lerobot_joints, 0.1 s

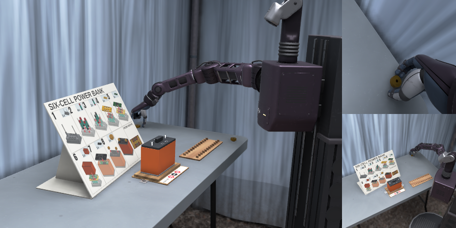R joints 86 68 -113 56 108 -30 -6, 538 -537 14, 0 0 -100, 98 -20 0, 36, tips 13 15 105, 20 63 105, 6 63 105, -8 34 55, -18 33 50. Torso joints 575. Base. Camera 561 1273 505, -10 -97 -23, -100 9 3
{"j1.pos": 86.3, "j2.pos": 67.7, "j3.pos": -113.0, "j4.pos": 55.5, "j5.pos": 107.8, "j6.pos": -30.5, "j7.pos": -5.5, "grip.pos": 45, "thumb_x.pos": 12.5, "thumb_y.pos": 14.8, "thumb_z.pos": 104.8, "index_x.pos": 19.8, "index_y.pos": 63.5, "index_z.pos": 105.2, "middle_x.pos": 5.7, "middle_y.pos": 63.5, "middle_z.pos": 105.2, "ring_x.pos": -8.2, "ring_y.pos": 33.9, "ring_z.pos": 55.4, "little_x.pos": -18.3, "little_y.pos": 33.1, "little_z.pos": 50.1, "t1.pos": 575.1, "forward.pos": 0.0, "left.pos": 0.0, "turn_left.pos": 0.0}

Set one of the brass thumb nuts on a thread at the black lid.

{"j1.pos": 86.4, "j2.pos": 67.8, "j3.pos": -113.0, "j4.pos": 55.5, "j5.pos": 107.8, "j6.pos": -30.5, "j7.pos": -5.5, "grip.pos": 31, "thumb_x.pos": 12.5, "thumb_y.pos": 20.7, "thumb_z.pos": 104.8, "index_x.pos": 19.8, "index_y.pos": 58.6, "index_z.pos": 105.2, "middle_x.pos": 5.7, "middle_y.pos": 58.6, "middle_z.pos": 105.2, "ring_x.pos": -8.2, "ring_y.pos": 33.8, "ring_z.pos": 55.0, "little_x.pos": -18.2, "little_y.pos": 33.2, "little_z.pos": 50.1, "t1.pos": 575.1, "forward.pos": 0.0, "left.pos": 0.0, "turn_left.pos": 0.0}
